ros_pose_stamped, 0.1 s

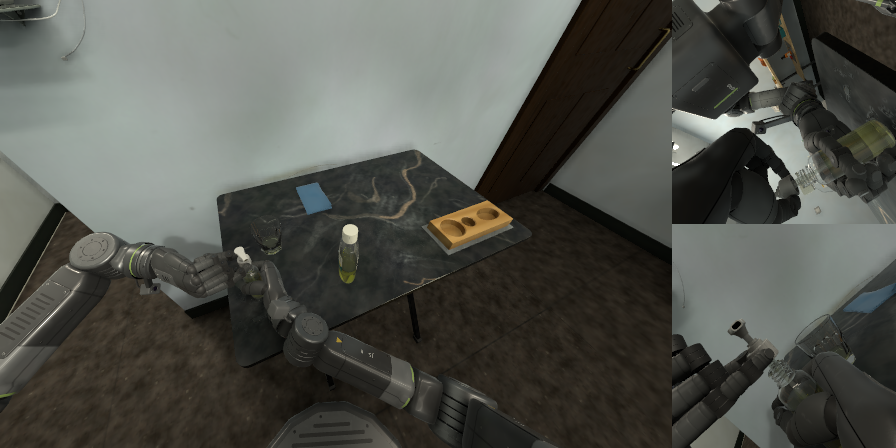R 442 214 61, 21 97 -12, 97 -20 11, 0, tips 15 44 122, 20 51 126, 4 48 123, -13 47 121, -27 49 109. L 426 172 132, 52 -84 -16, 85 52 1, 9, tips 15 -29 124, 15 -63 125, 6 -45 63, -10 -42 56, -22 -41 51. Base. Head -3 37. Camera 163 -2 510, 69 -4 -72, -5 -100 1
right_pose: {position: {x: 0.4419, y: 0.2139, z: 0.0606}, orientation: {x: -0.556, y: -0.501, z: -0.539, w: 0.387}}
right_gripper: {position: 0.0000}
right_thumb: {thumb_x: 0.0146, thumb_y: 0.0444, thumb_z: 0.1215}
right_index: {index_x: 0.0197, index_y: 0.0513, index_z: 0.1255}
right_middle: {middle_x: 0.0043, middle_y: 0.0479, middle_z: 0.1233}
right_ring: {ring_x: -0.0126, ring_y: 0.0470, ring_z: 0.1212}
right_little: {little_x: -0.0273, little_y: 0.0491, little_z: 0.1087}
left_pose: {position: {x: 0.4265, y: 0.1715, z: 0.1316}, orientation: {x: 0.374, y: 0.662, z: -0.314, w: 0.568}}
left_gripper: {position: 0.0094}
left_thumb: {thumb_x: 0.0154, thumb_y: -0.0293, thumb_z: 0.1243}
left_index: {index_x: 0.0152, index_y: -0.0625, index_z: 0.1253}
left_middle: {middle_x: 0.0063, middle_y: -0.0449, middle_z: 0.0627}
left_ring: {ring_x: -0.0104, ring_y: -0.0421, ring_z: 0.0563}
left_little: {little_x: -0.0218, little_y: -0.0413, little_z: 0.0509}
base: {forward: 0.0000, left: 0.0000, turn_left: 0.000}
head: {pan: -0.047, tilt: 0.637}

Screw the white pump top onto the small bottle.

right_pose: {position: {x: 0.4424, y: 0.2136, z: 0.0600}, orientation: {x: -0.555, y: -0.500, z: -0.539, w: 0.388}}
right_thumb: {thumb_x: 0.0192, thumb_y: 0.0701, thumb_z: 0.1078}
right_index: {index_x: 0.0196, index_y: 0.0320, index_z: 0.1166}
right_middle: {middle_x: 0.0047, middle_y: 0.0442, middle_z: 0.1210}
right_ring: {ring_x: -0.0126, ring_y: 0.0473, ring_z: 0.1212}
right_little: {little_x: -0.0266, little_y: 0.0479, little_z: 0.1083}
left_pose: {position: {x: 0.4273, y: 0.1715, z: 0.1290}, orientation: {x: 0.375, y: 0.664, z: -0.313, w: 0.566}}
left_gripper: {position: 0.0000}
left_thumb: {thumb_x: 0.0172, thumb_y: -0.0467, thumb_z: 0.1192}
left_index: {index_x: 0.0181, index_y: -0.0464, index_z: 0.1203}
left_middle: {middle_x: 0.0063, middle_y: -0.0445, middle_z: 0.0629}
left_ring: {ring_x: -0.0106, ring_y: -0.0423, ring_z: 0.0561}
left_little: {little_x: -0.0211, little_y: -0.0405, little_z: 0.0516}
base: {forward: -0.0001, left: 0.0002, turn_left: 0.000}
